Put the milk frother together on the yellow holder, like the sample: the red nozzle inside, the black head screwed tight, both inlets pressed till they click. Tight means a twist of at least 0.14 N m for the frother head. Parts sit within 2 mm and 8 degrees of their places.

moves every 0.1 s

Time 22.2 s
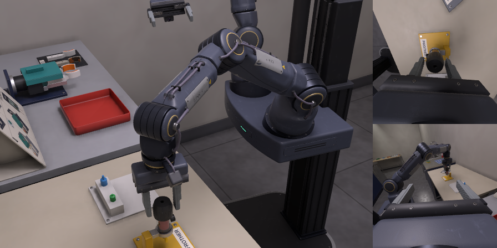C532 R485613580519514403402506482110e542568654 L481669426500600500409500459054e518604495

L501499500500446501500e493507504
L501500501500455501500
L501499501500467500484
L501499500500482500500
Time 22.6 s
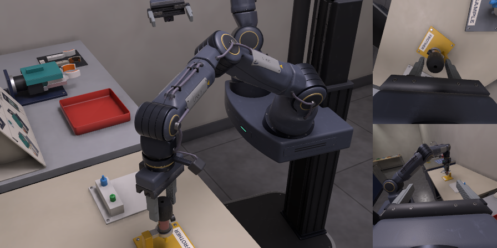C532 R485613580519514403402506482110e542568654 L482669426500600500449500414054e516606496

hold
L501499500500499500500
hold
L501499501
hold
L501499501500500500495
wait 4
L501499502
hold
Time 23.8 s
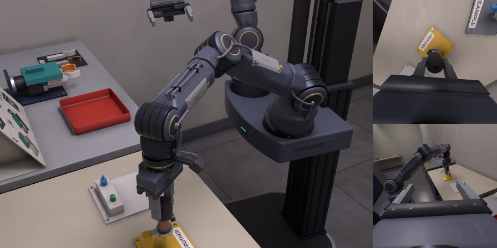C532 R485613580519514403402506482110e542568654 L481669425499600500451500413042e516606496

hold
L501499502500513500500
L501499502500528500500
L501499502500541500500
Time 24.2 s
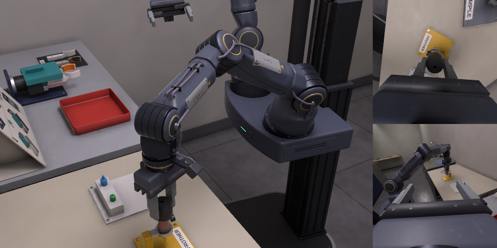C532 R485613580519514403402506482110e542568654 L481669425499600500429500429042e517605496

L501499502500551500500e503497498
L501499502500555500500
L501499502500555500500
L501499502500557500500
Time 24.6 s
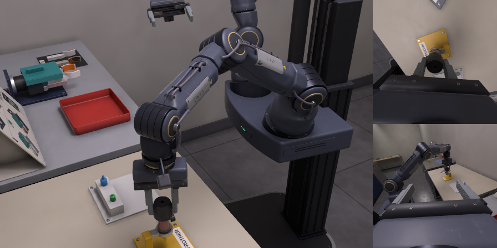C532 R485613580519514403402506482110e542568654 L482669425500600500400500503042e519603494

L502499502500557500500
L502499502500557500500e504497497
L502499502500556499500
L502499502500555499500
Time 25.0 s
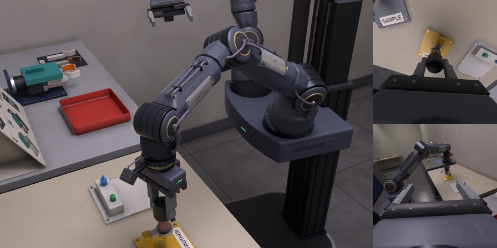C532 R485613580519514403402506482110e542568654 L482669425500600500428500569042e521601493

L502499502500556500500
L502499502500557500500
L502499502500556500500
L502499502500557500500e504498496
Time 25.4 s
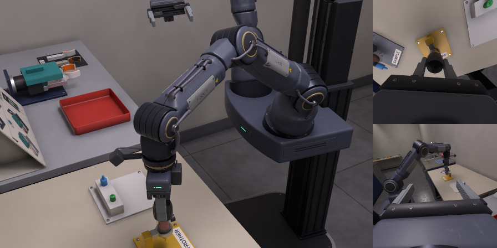C532 R485613580519514403402506482110e542568654 L482670425500600500513500599042e525599490

L502499502500557500500
L501499502499557500500
L501499501499556500500
L501499501500557500500
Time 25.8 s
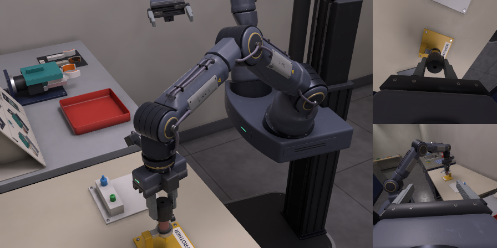C532 R485613580519514403402506482110e542568654 L482670425500600499583500555042e528597488

L502499501500555500500
L502499501500545500500e504498497
L502499501500534500512
R501500501 L501499502500518500500
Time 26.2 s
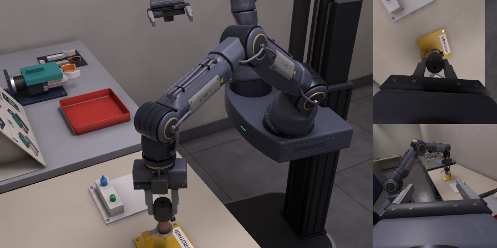C532 R485613580519514403402506482110e542568654 L481670425500600499600500502042e530596486

L501499502500506500500
hold
hold
hold
L502499500500488500500
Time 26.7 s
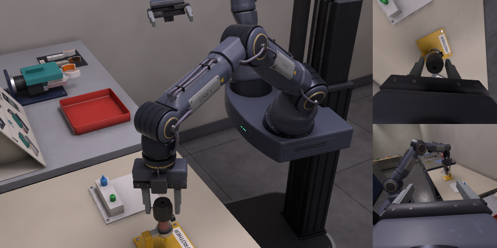C532 R485613580519514403402506482110e541568654 L481670426500600499600500496054e531596486

L502498500500473500500
L501498501500459500500
L500499501500450500500
L501500501500446500500
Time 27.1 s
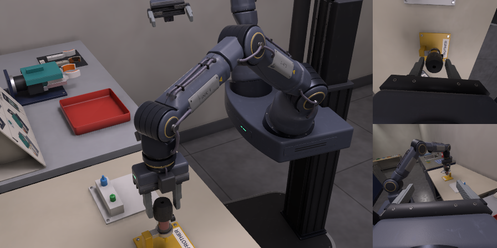C532 R485613580519514403402506482110e541568654 L482669426500600499587500550054e529597487

L501499501500444500500e490505507
L501499501500445500500
L501499500500444500500
L501499501500445500500
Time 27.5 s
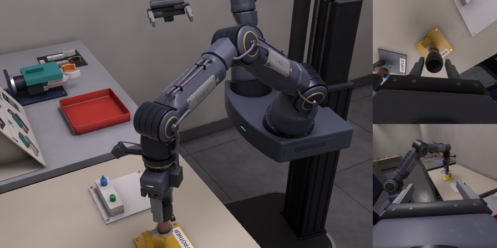C532 R485613580519514403402506482110e541568654 L482670426501600500530500595054e525598490

L501499501500444500500e491506506
L501500501500445500500
L500499501500445500500
L501499500500445500500
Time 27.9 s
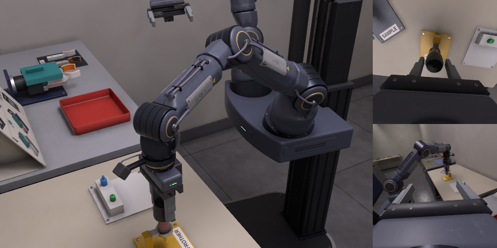C532 R485613580519514403402506482110e541568654 L482670426501600500449500586054e522600492

L501499500500445500500
L501500501500445500500e492507506
L501499501500445501500
L501499501500445500500
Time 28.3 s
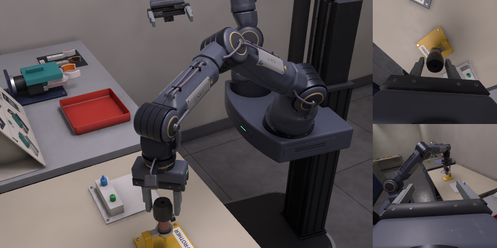C532 R485613580519514403402506482110e541568654 L482670426500600500401500510054e519603494

L501499501500444500500
L500499500500443500500e493508505
L500499500500446500500
L501500501500454500500
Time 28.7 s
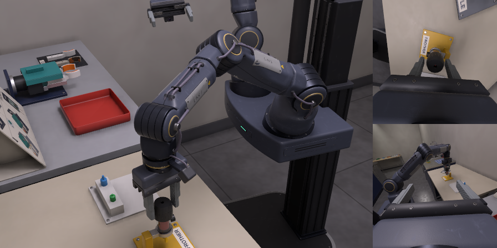C532 R485613580519514403402506482110e541568654 L481669426500600501426500433054e517605495

L501499501499467500484
L501499501499481500500
hold
hold
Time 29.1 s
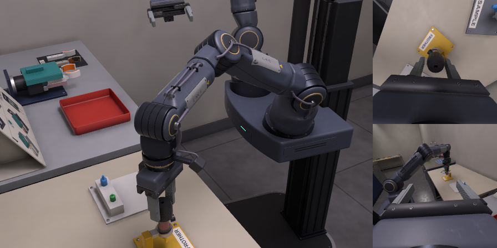C532 R485613580519514403402506482110e541568654 L482669426500600500451499413046e516606497

hold
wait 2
L502499502501500500496
hold
hold
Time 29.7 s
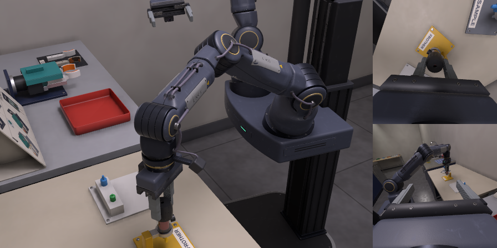C532 R485613580519514403402506482110e542568654 L481669425499600499451499413041e516606496

L502500502500513500500
L502500502500528500500e500500498
L502500502501542500500
L502500502501551500500
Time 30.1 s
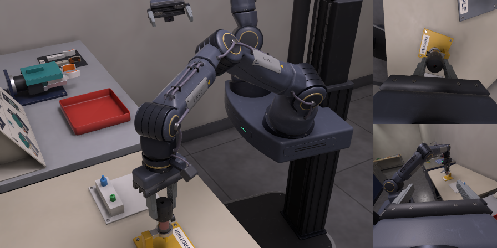C532 R485613580519514403402506482110e542568654 L481669426499600500418499443041e517605496

L502500502500556499500
L502500501500557499500
L502500501501558499500e504499495
L502500501501556499500
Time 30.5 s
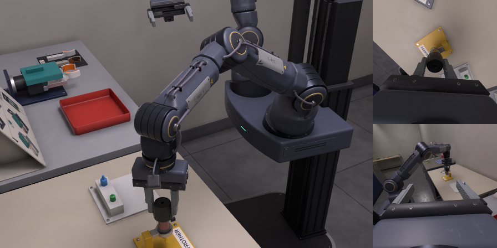C532 R485613580519514403402506482110e542568654 L482670426500600500401500515041e519602494

L502500501500555499500
L502500501500556500500
L501500501500555500500
L501500501500556499500e504498497
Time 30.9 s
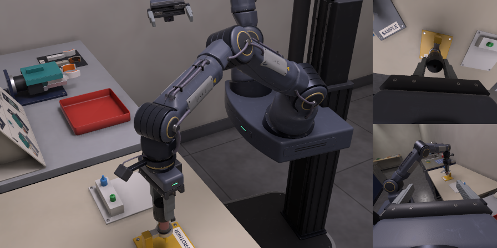C532 R485613580519514403402506482110e541568654 L482670425500600500453500588041e523600492

L501500501500556500500
L501500501500556500500
L501500502500556500500
L501500502500555500500
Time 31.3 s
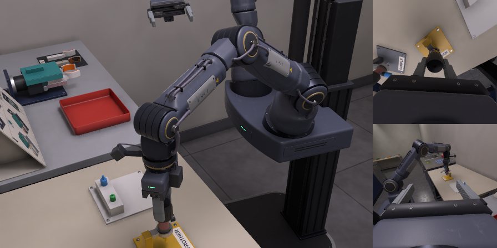C532 R485613580519514403402506482110e541568654 L482670425500600500535500594041e526598489

L501500502500556500500e505498497
L501500502500555500500
L501500502500555500500
L501500502500555500500
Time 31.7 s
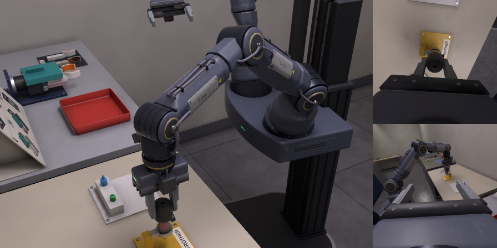C532 R485613580519514403402506482110e541568654 L482670425500600499593500537041e529597487

L501500502500546500500
L501500502500533500500
L502500502500519500500
hold
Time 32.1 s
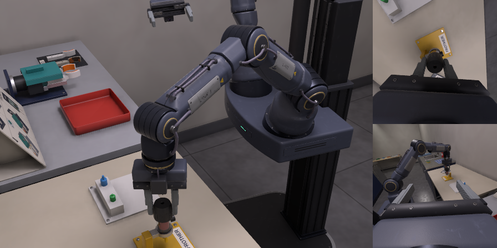C532 R485613580519514403402506482110e541568654 L481670425500600499600500498043e531596485

hold
L502500501500501500517
hold
hold
L501499501
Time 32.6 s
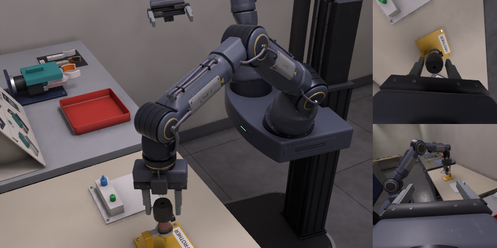C532 R485613580519514403402506482110e541568654 L482670426500600499600500496059e531596485

hold
hold
hold
L501496500
L501491501
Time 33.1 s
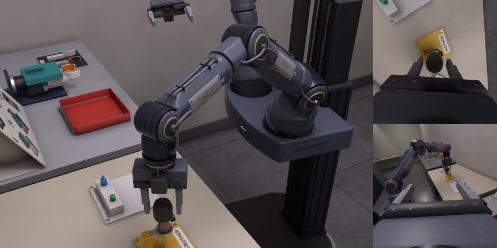C532 R485613580519514403402506482110e541568654 L482669425500600499600500496059e531596485

L501483501
L500478501500498501471
L498480503499493502500
L494487507499486503500e498494510
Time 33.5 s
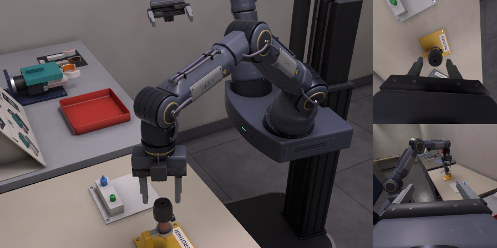C532 R485613580519514403402506482110e541568654 L481661426498600498600502504059e533594487

L485494515498472507500e497489518
L477501522498459512500e499483525
L470507528499451517500e500481530
L467513531501449520500e498484533
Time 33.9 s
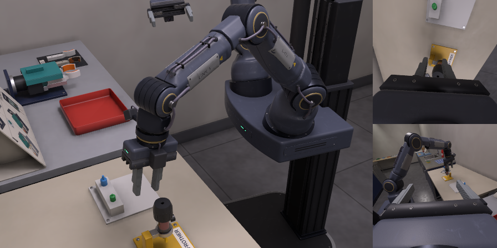C532 R485613580519514403402506482110e541568654 L470663436481598490576521561030e532587497

L465521533504448522500e494489533
L466525532507450524500e490495532
L465527533510450526500e487500530
L467525531512453526500e486504527
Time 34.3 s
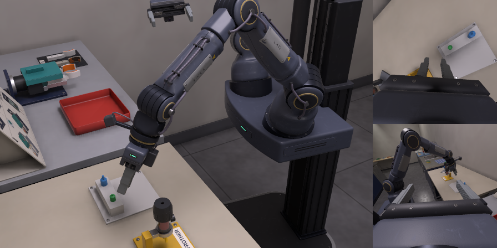C532 R485613580519514403402506482110e541568654 L454674451458588478503525597030e528585511

L472522527514457524500
L479517520515465521500
L487510513511476515500
L494504506506488508500
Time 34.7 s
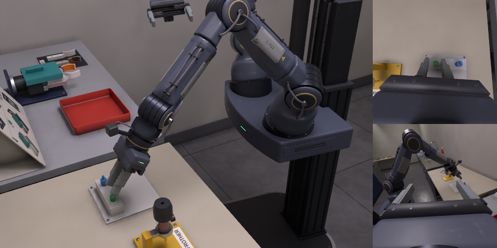C532 R485613580519514403402506482110e541568654 L446681458448580472455502589030e524587517

L498501503503496503500
L500500501501499501500
hold
hold
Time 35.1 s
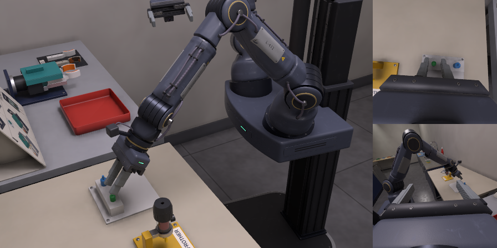C532 R485613580519514403402506482110e541568654 L445681459447580472453500588030e523587517

L501503499
L501508499
L501513499
L501515500500500499500
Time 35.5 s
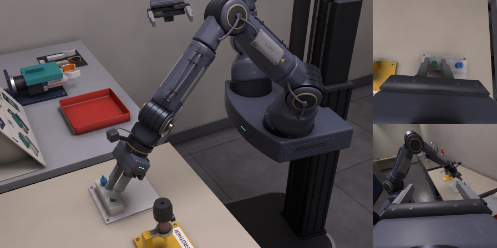C532 R485613580519514403402506482110e541568654 L445686458447580472453500589030e523588515

L501512500
L501507500
hold
hold
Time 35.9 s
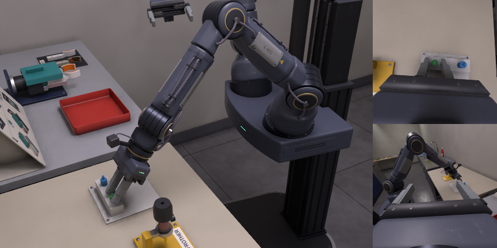C532 R485613580519514403402506482110e541568654 L445688458447580472453501589030e521590514

hold
L501499500500500500470
hold
hold
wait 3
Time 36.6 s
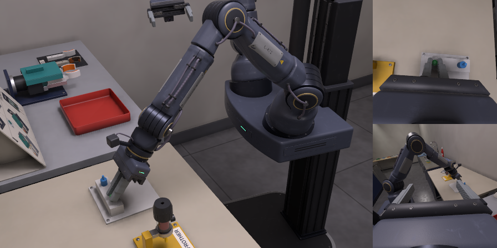C532 R485613580519514403402506482110e541568654 L445688458447580472454501589014e521590514

hold
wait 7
L501496500
L502490499
L504478497500499501500
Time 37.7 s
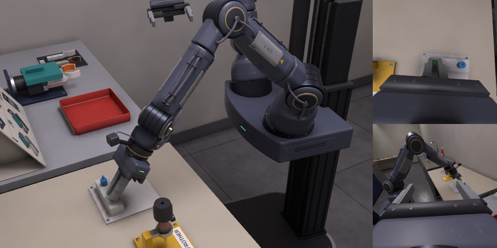C532 R485613580519514403402506482110e541568654 L446687458447580472453501589012e522589515

L509466493500498501500
L519459484500495500500e512486515
L528457473500492499500
L536457466500491500500
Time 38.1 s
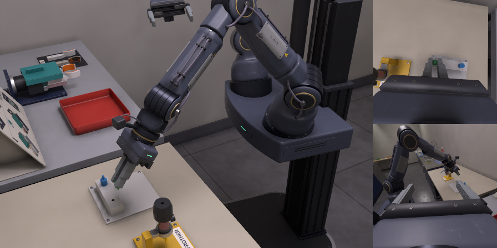C532 R485613580519514403402506482110e541568654 L453670451449580468447500585012e528583520

L543459460500489500500
L546471458500488500500
L544482459500488500500
L539492463500490499500e505498490
